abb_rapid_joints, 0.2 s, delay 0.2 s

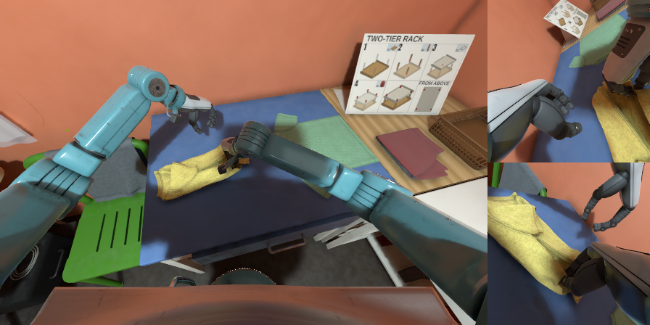R joints 56 11 -67 95 26 -77 40, 498 39 820, -4 -2 -100, 87 49 -4, 0, tips 15 43 122, 16 58 124, 4 55 124. L joints 60 27 -43 85 57 -72 -9, 598 131 893, 0 0 -100, -70 71 0, 30, tips 15 -24 124, 21 -69 125, 4 -69 125. Torso joints 272. Base. Head 0 55. Camera 154 0 1316, 57 0 -82, 0 -100 0
T_ROB_R: MoveAbsJ [56.4,10.9,-66.5,94.5,26.2,-76.6,40.3], vmax, fine, tool0;
T_ROB_R: g_MoveTo 0.0;
T_ROB_R: Set_thumb [15.3,42.6,121.5];
T_ROB_R: Set_index [15.9,57.5,124.3];
T_ROB_R: Set_middle [4.4,55.5,124.5];
T_ROB_L: MoveAbsJ [60.5,26.9,-43.0,84.7,57.2,-72.4,-8.7], vmax, fine, tool0;
T_ROB_L: g_MoveTo 29.8;
T_ROB_L: Set_thumb [15.0,-24.5,124.4];
T_ROB_L: Set_index [21.1,-69.3,125.3];
T_ROB_L: Set_middle [3.8,-69.3,125.2];
Set_torso [271.6];
Set_base [0.0,0.0,0.0];
Set_head [-0.1,54.9];

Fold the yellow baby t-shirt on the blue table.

T_ROB_R: MoveAbsJ [55.8,13.9,-65.6,103.3,25.6,-81.0,42.6], vmax, fine, tool0;
T_ROB_R: Set_thumb [19.3,68.5,108.5];
T_ROB_R: Set_index [19.8,37.4,115.2];
T_ROB_R: Set_middle [4.9,46.1,119.9];
T_ROB_L: g_MoveTo 29.9;
T_ROB_L: Set_thumb [15.2,-24.2,124.4];
T_ROB_L: Set_index [21.0,-69.3,125.3];
T_ROB_L: Set_middle [3.9,-69.3,125.1];
